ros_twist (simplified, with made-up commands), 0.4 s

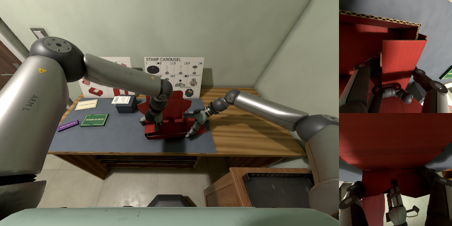R 545 -92 44, -11 77 -62, -99 -16 -2, 126, tips 0 -83 140, 23 61 148, 0 75 145, -23 91 136. L 538 112 60, 16 28 -95, -18 95 25, 58, tips 0 42 144, 23 -30 152, 0 -34 143, -23 21 97. Base. Head 0 48. Camera 135 -1 611, 67 0 -75, 0 -100 0

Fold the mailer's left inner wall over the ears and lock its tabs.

right_twist: {linear: {x: -0.015, y: -0.002, z: 0.007}, angular: {x: 0.01, y: -0.04, z: -0.08}}
right_gripper: {position: 0.116}
right_thumb: {thumb_x: 0.000, thumb_y: 0.013, thumb_z: 0.006}
right_index: {index_x: 0.000, index_y: -0.011, index_z: -0.002}
right_middle: {middle_x: 0.000, middle_y: -0.012, middle_z: -0.002}
right_ring: {ring_x: 0.000, ring_y: -0.014, ring_z: 0.008}
left_twist: {linear: {x: 0.000, y: 0.000, z: 0.000}, angular: {x: 0.00, y: 0.00, z: 0.00}}
left_gripper: {position: 0.042}
left_thumb: {thumb_x: 0.000, thumb_y: -0.015, thumb_z: 0.001}
left_index: {index_x: 0.000, index_y: 0.000, index_z: 0.000}
left_middle: {middle_x: 0.000, middle_y: 0.000, middle_z: 0.000}
left_ring: {ring_x: 0.000, ring_y: 0.001, ring_z: 0.002}
cmd_vel: {linear: {x: 0.000, y: 0.000}, angular: {z: 0.000}}
head: {pan: 0.00, tilt: 0.00}
